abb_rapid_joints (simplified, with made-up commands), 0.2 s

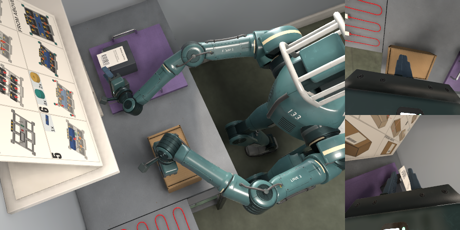R joints 92 14 -131 43 -137 88 34, 687 -403 926, 32 -94 -16, -10 -20 97, 30. L joints 107 13 -94 63 -83 92 52, 583 66 1006, 17 1 -98, 4 -100 0, 0. Torso joints 298. Base. Camera 594 409 2301, -7 -37 -93, -95 30 -4
T_ROB_R: MoveAbsJ [92.2,14.0,-131.1,42.5,-137.4,87.7,33.5], v10, fine, tool0;
T_ROB_R: g_MoveTo 30.3;
T_ROB_L: MoveAbsJ [107.4,13.1,-93.6,62.9,-83.0,92.1,52.0], v10, fine, tool0;
T_ROB_L: g_MoveTo 0.0;
Set_torso [298.2];
Set_base [0.0,0.0,0.0];

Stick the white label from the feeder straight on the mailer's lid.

T_ROB_R: MoveAbsJ [91.3,14.7,-131.4,39.9,-137.9,85.0,32.7], v100, fine, tool0;
T_ROB_L: MoveAbsJ [107.4,13.1,-93.5,62.9,-83.0,92.1,52.0], v10, fine, tool0;
Set_base [-0.1,0.0,0.0];
